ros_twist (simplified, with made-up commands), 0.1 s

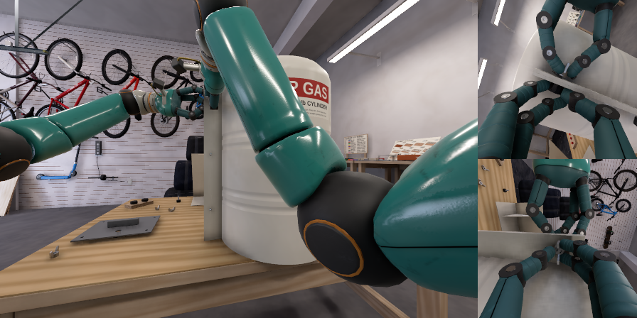R 600 160 1029, 92 37 -13, 10 10 99, 5, tips 0 -12 146, 12 11 146, -12 10 147. L 636 187 1026, 16 -99 -1, -34 -5 -94, 0, tips 0 12 144, 12 -17 147, -12 7 141. Base. Head 9 0. Camera 173 14 857, 99 16 0, 16 -99 0

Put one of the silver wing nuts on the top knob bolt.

right_twist: {linear: {x: 0.000, y: 0.000, z: 0.000}, angular: {x: 0.00, y: 0.00, z: 0.00}}
right_gripper: {position: 0.005}
right_thumb: {thumb_x: 0.000, thumb_y: -0.030, thumb_z: 0.000}
right_index: {index_x: 0.000, index_y: 0.022, index_z: 0.002}
right_middle: {middle_x: 0.000, middle_y: 0.020, middle_z: 0.000}
left_twist: {linear: {x: 0.000, y: 0.000, z: 0.000}, angular: {x: 0.00, y: 0.00, z: 0.00}}
left_gripper: {position: 0.000}
left_thumb: {thumb_x: 0.000, thumb_y: 0.000, thumb_z: 0.000}
left_index: {index_x: 0.000, index_y: 0.000, index_z: 0.000}
left_middle: {middle_x: 0.000, middle_y: 0.000, middle_z: 0.000}
cmd_vel: {linear: {x: 0.000, y: 0.000}, angular: {z: 0.00}}
head: {pan: 0.00, tilt: 0.00}
